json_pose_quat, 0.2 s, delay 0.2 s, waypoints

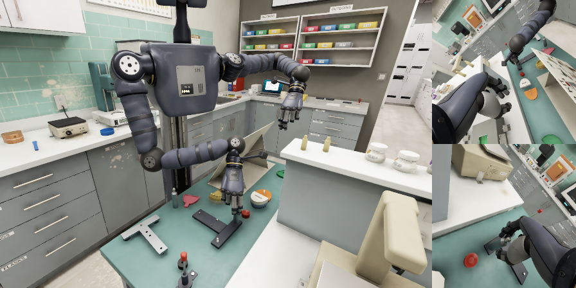R 435 -1 80, 3 -1 -100, 76 -65 3, 27, tips 15 26 124, 24 68 125, 6 67 125, -10 39 64, -21 39 59. L 358 300 310, 0 0 -100, -45 90 0, 16, tips 15 -32 124, 23 -62 125, 6 -63 125, -10 -40 66, -21 -39 59. Base. Camera 867 -377 566, -77 51 -39, 55 84 1
{"right": {"position": [0.435, -0.001, 0.080], "rotation": [0.010, 0.908, 0.418, 0.010], "gripper": 0.027, "thumb": [0.015, 0.026, 0.124], "index": [0.024, 0.068, 0.125], "middle": [0.006, 0.067, 0.125], "ring": [-0.010, 0.039, 0.064], "little": [-0.021, 0.039, 0.059]}, "left": {"position": [0.358, 0.300, 0.310], "rotation": [0.000, -0.229, 0.974, -0.002], "gripper": 0.016, "thumb": [0.015, -0.032, 0.124], "index": [0.023, -0.062, 0.125], "middle": [0.006, -0.063, 0.125], "ring": [-0.010, -0.040, 0.066], "little": [-0.021, -0.039, 0.059]}, "base": [0.000, 0.000, 0.000]}

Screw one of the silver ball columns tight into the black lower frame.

{"right": {"position": [0.436, -0.002, 0.080], "rotation": [-0.001, 0.842, 0.540, 0.002], "thumb": [0.015, 0.025, 0.124], "index": [0.024, 0.067, 0.125], "ring": [-0.010, 0.039, 0.066]}, "left": {"position": [0.358, 0.299, 0.311], "rotation": [0.000, -0.230, 0.973, -0.002], "index": [0.023, -0.063, 0.126], "middle": [0.006, -0.063, 0.126]}}
